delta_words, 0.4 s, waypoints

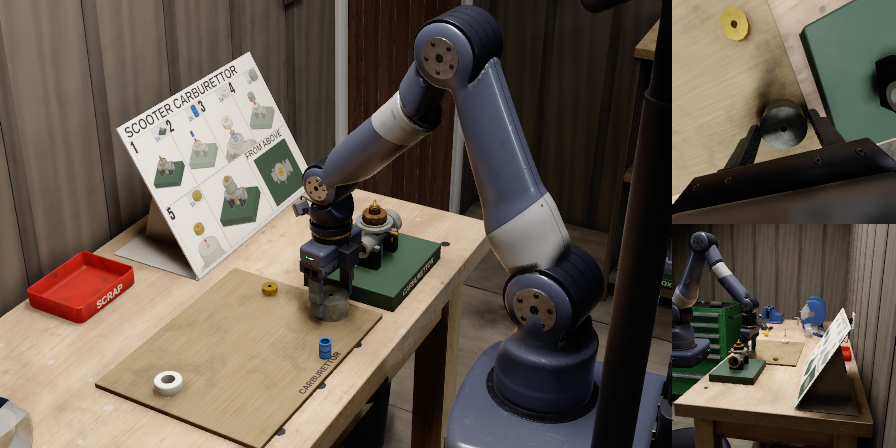R -9 980 1461, 0 100 0, 59 0 81, 69. Base. Camera 1017, 0 50 87, 100 0 0

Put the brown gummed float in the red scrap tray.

R right 4 up 48 away 7 cw 1 B500500500
